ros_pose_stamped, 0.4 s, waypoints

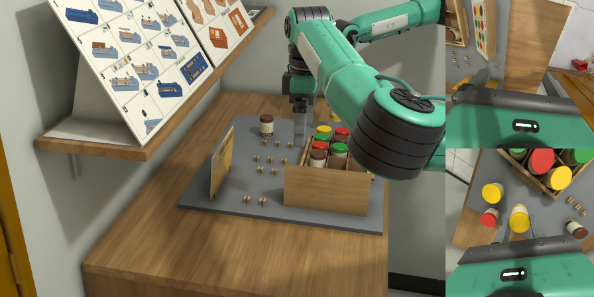R 509 -404 130, 1 0 -100, 71 71 1, 42. L 542 154 280, 0 0 -100, 0 100 0, 110. Base. Camera 425 1140 723, 25 -86 -44, -96 -27 -2
right_pose: {position: {x: 0.5093, y: -0.4038, z: 0.1302}, orientation: {x: 0.383, y: 0.924, z: 0.002, w: 0.005}}
right_gripper: {position: 0.0419}
left_pose: {position: {x: 0.5421, y: 0.1535, z: 0.2801}, orientation: {x: 0.000, y: -1.000, z: -0.002, w: 0.000}}
left_gripper: {position: 0.1100}
base: {forward: 0.0000, left: 0.0000, turn_left: 0.000}

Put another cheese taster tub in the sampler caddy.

right_pose: {position: {x: 0.4400, y: -0.2632, z: 0.1725}, orientation: {x: 0.383, y: 0.924, z: 0.003, w: 0.002}}
right_gripper: {position: 0.0384}
left_pose: {position: {x: 0.5424, y: 0.1535, z: 0.2799}, orientation: {x: 0.000, y: -1.000, z: -0.002, w: 0.000}}
base: {forward: 0.0001, left: 0.0000, turn_left: 0.000}
